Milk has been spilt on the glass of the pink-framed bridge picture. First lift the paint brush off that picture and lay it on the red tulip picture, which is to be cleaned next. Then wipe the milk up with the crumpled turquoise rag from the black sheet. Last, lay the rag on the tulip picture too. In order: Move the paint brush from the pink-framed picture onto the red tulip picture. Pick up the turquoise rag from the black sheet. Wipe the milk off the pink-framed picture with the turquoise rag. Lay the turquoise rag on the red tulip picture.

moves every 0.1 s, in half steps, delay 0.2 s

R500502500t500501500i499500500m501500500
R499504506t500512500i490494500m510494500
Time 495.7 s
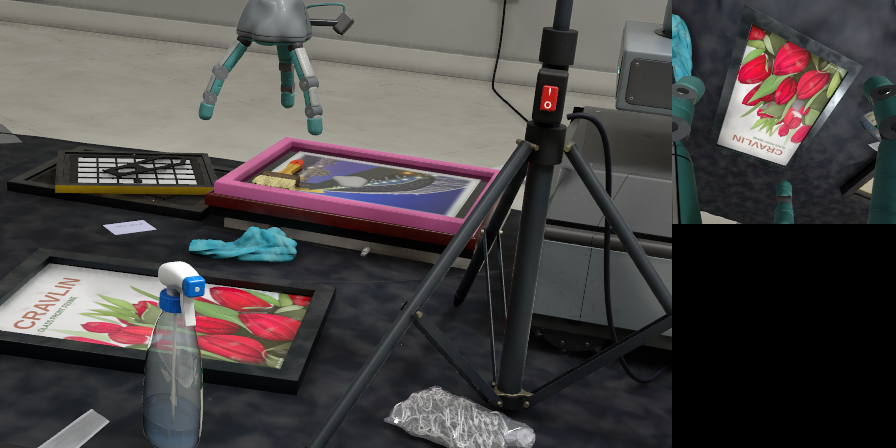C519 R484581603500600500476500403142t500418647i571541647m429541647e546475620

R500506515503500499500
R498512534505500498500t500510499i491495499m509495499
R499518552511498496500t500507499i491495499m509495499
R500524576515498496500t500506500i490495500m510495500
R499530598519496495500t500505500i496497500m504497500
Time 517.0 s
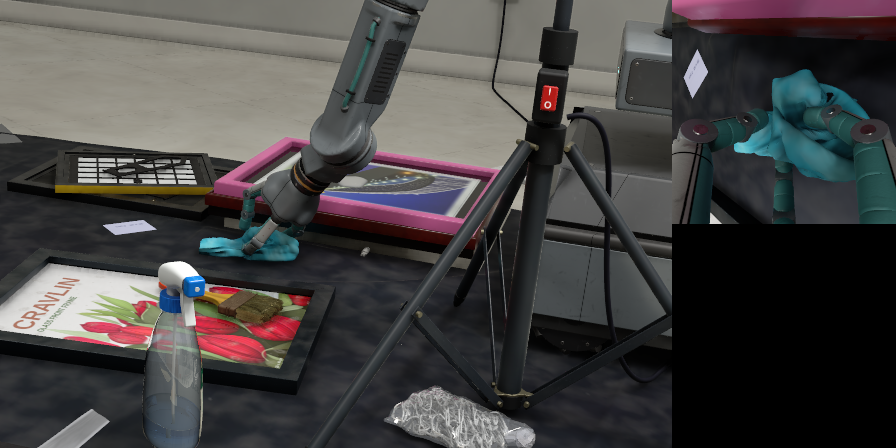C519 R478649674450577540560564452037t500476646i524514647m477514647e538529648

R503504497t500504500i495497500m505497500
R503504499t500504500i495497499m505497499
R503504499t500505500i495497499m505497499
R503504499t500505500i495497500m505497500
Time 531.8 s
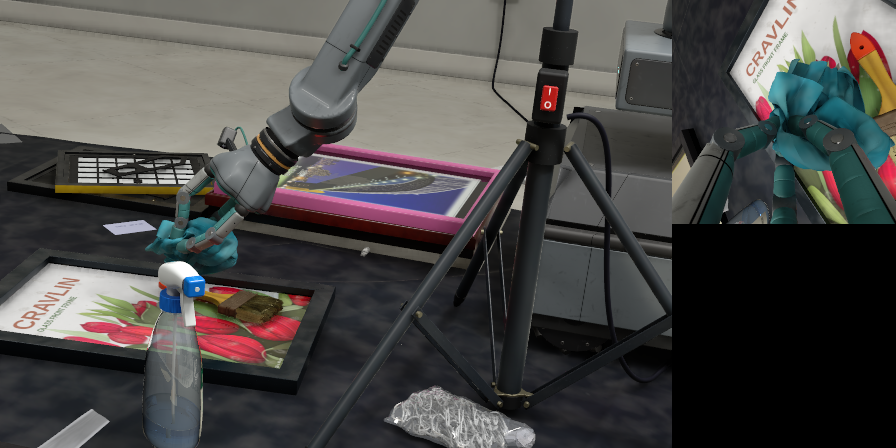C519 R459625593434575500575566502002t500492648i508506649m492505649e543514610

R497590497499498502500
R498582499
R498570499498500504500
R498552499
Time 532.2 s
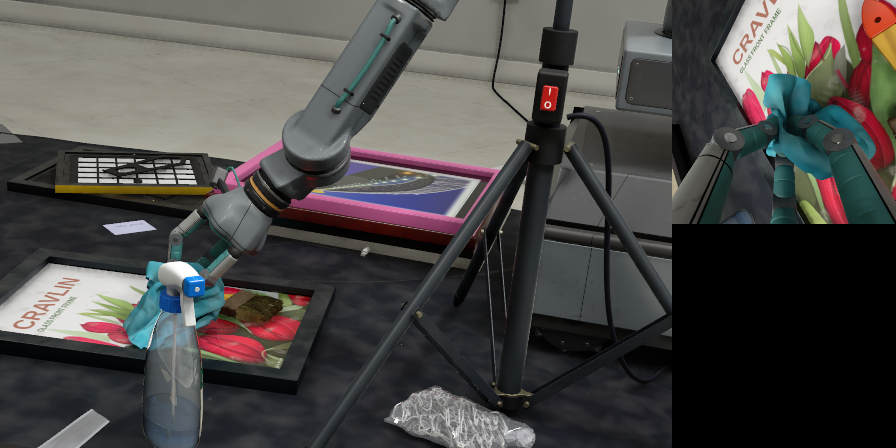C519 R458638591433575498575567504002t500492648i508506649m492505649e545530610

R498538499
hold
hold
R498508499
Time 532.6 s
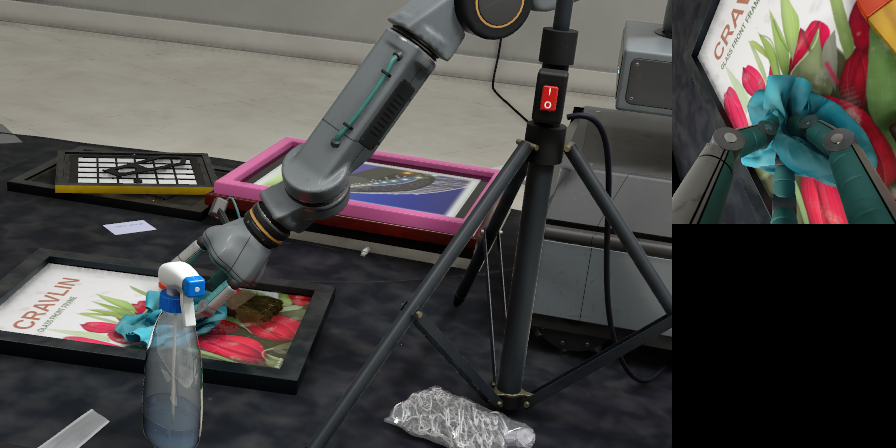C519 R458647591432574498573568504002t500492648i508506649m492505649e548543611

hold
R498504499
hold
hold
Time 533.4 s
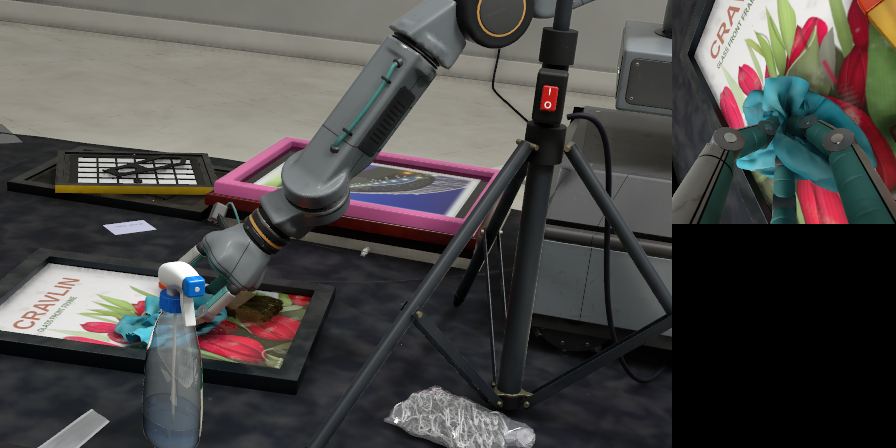C519 R458648591432573497573568504002t500492648i508506649m492505649e548544611

hold
hold
hold
hold
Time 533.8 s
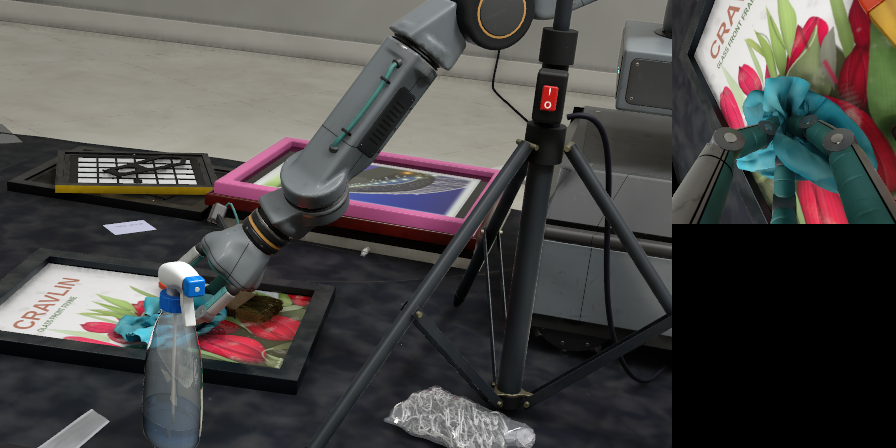C519 R458648591432573497573568504002t500492648i508506649m492505649e549544611

hold
hold
hold
R492500499498498499500t500528482i467480471m533480471
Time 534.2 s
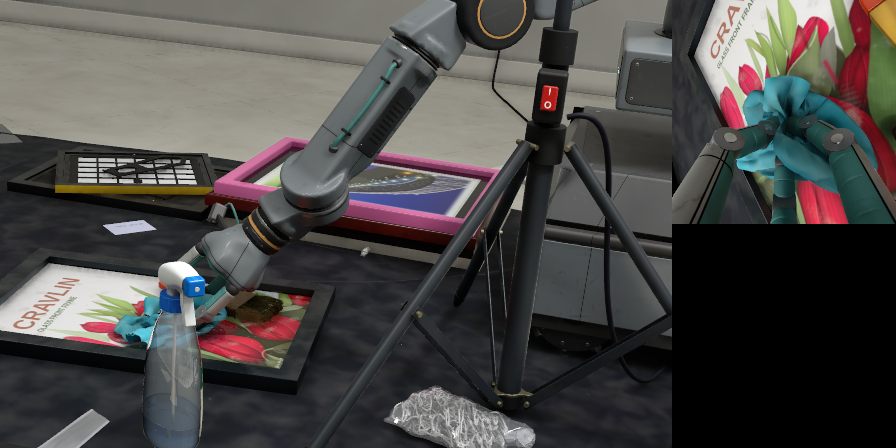C519 R458648591432573497573568504002t500492648i508506649m492505649e549544611

R486496496t500510492i484489486m517490486
R482492497t500478500i515508498m485508498
R481488498498500499500t500459499i531517499m469517499
R479486498t500459500i540523499m460523499
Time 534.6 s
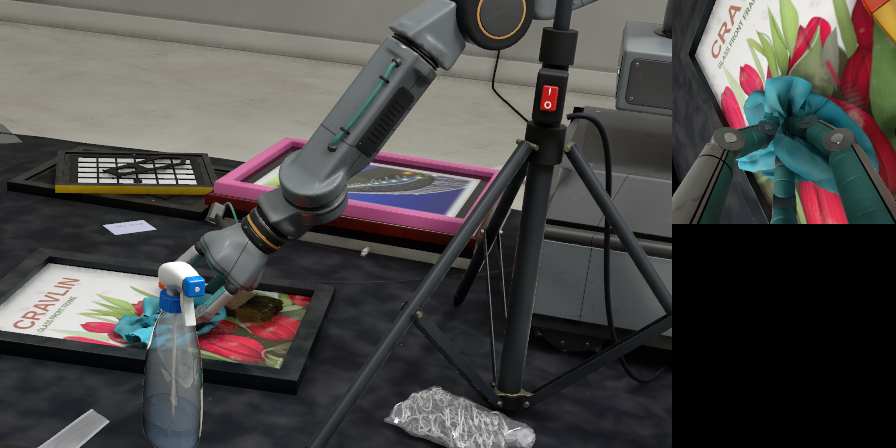C519 R457648590432574497573568504003t500492648i508506648m492505648e548544611

R481486498t500473499i528516500m471517500
R487486499t500490499m486508499
R494482498501500498500i504502500
R503470499503500497500
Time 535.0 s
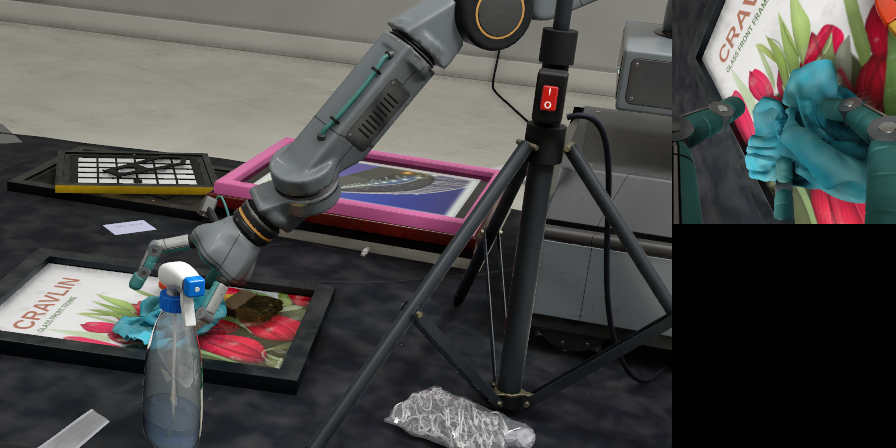C519 R454646590433574496574568504082t500450647i542524647m458524647e548545612

R509456500
R517440501503502497500
R522426501503502497500
R526416500
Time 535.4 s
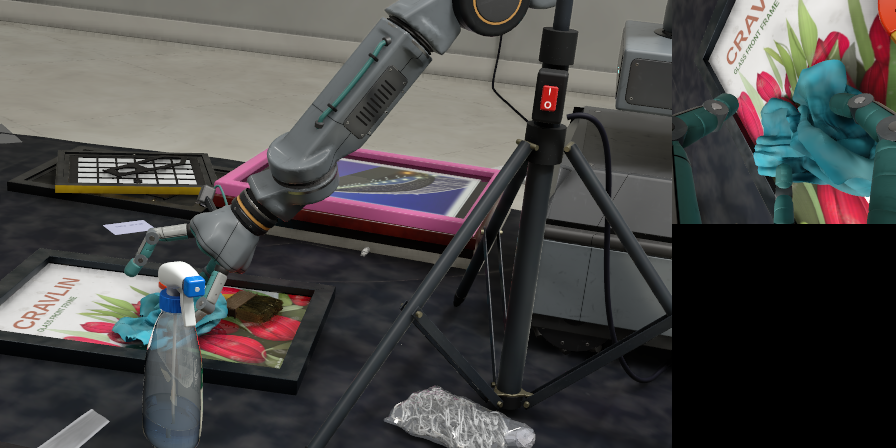C519 R454641590433574497574567504090t500447646i546526647m454527647e546538611

R527412503500500500500
R527418503497500501500
R523428503497498503500
R519444502497498503500
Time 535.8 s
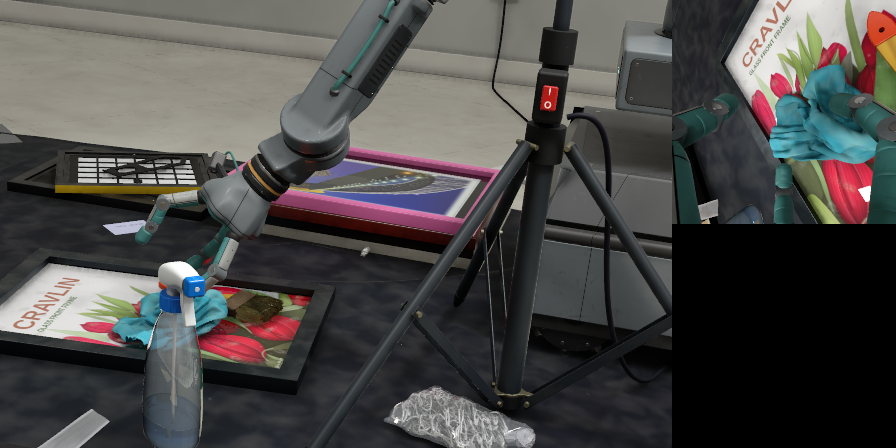C519 R458629590434575499575566505090t500447646i546526647m454527647e544520609

R513460501
R506476501497500501500
hold
R500496500498500499500
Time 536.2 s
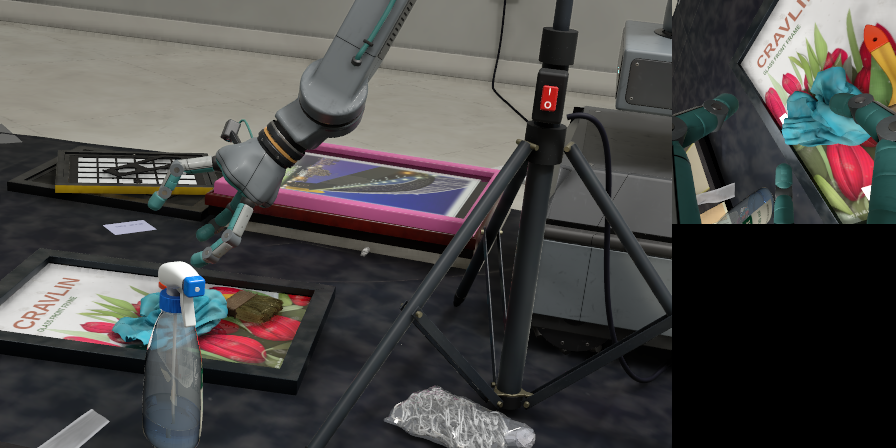C519 R461618591432574497573568504090t500447646i546526647m454527647e543506608

hold
hold
hold
hold
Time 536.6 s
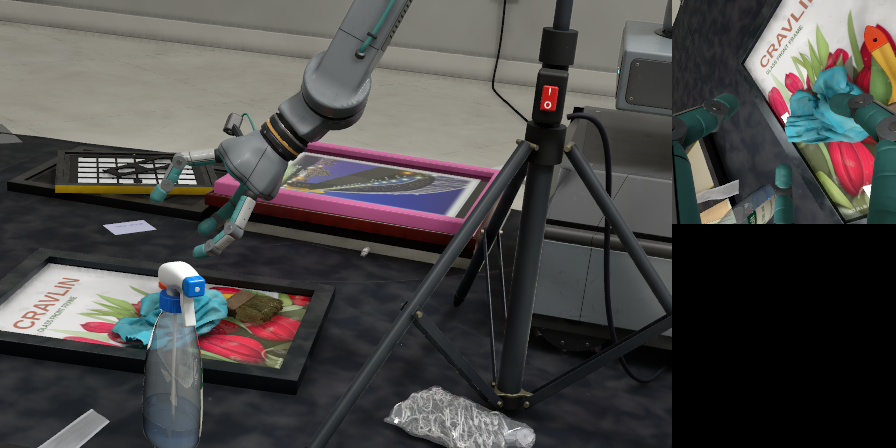C519 R461617591432574496573568504090t500447646i546526647m454527647e543505609

hold
hold
R501502503
hold
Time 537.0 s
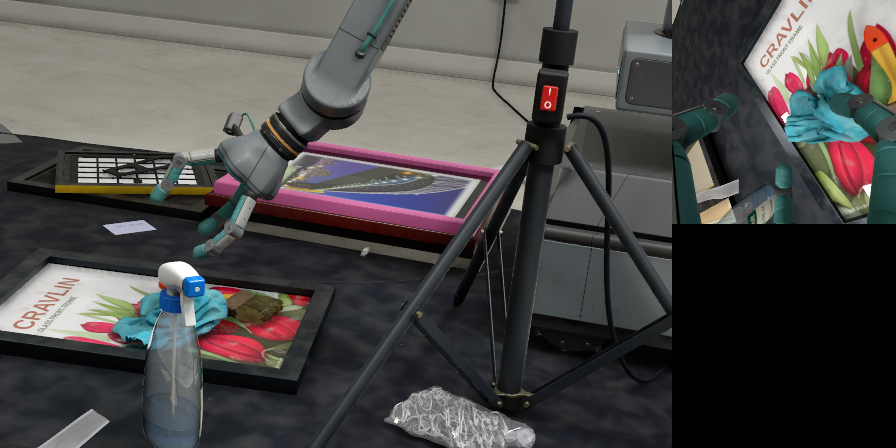C519 R461617591432574496573568504090t500447646i546526647m454527647e543505609

hold
hold
hold
hold
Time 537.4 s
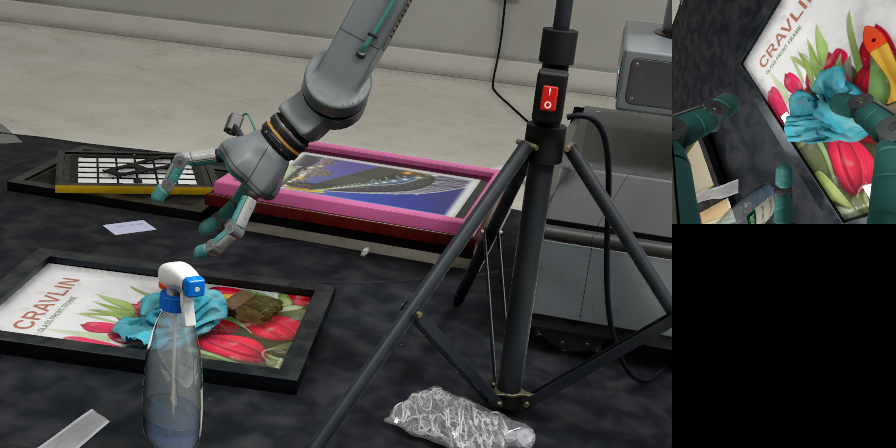C519 R462617591432574496574568504090t500447646i546526647m454527647e543505609

hold
hold
hold
hold
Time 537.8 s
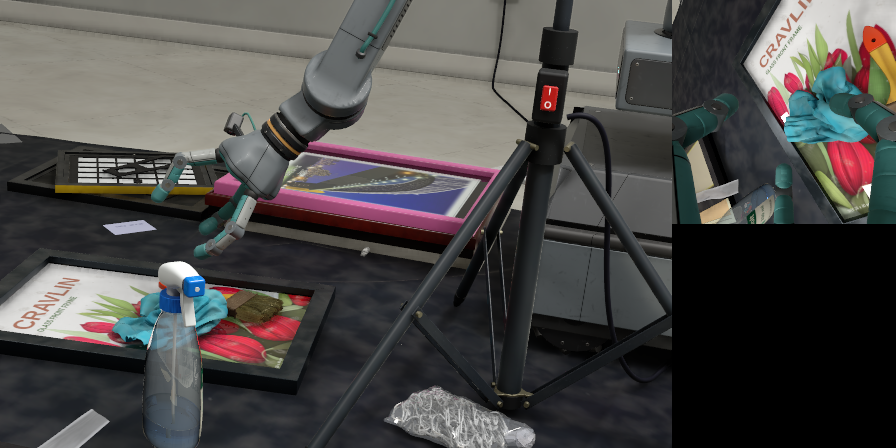C519 R462617591432574496574568504090t500447646i546526647m454527647e543505609

hold
hold
hold
hold
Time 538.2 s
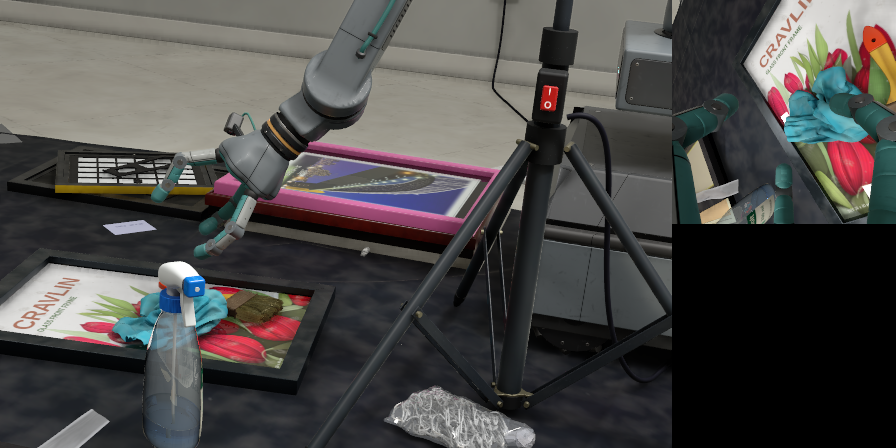C519 R462617591432574496574568504090t500447646i546526647m454527647e543505609

hold
hold
hold
hold
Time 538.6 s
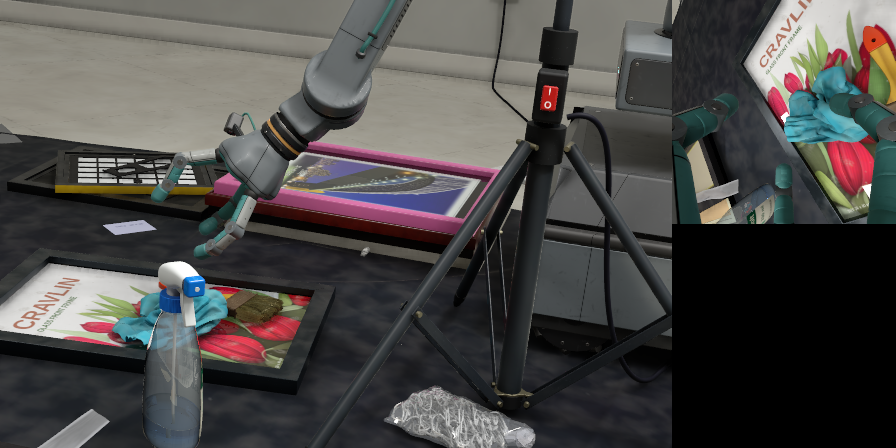C519 R462617591432574496574568504090t500447646i546526647m454527647e543505609

done
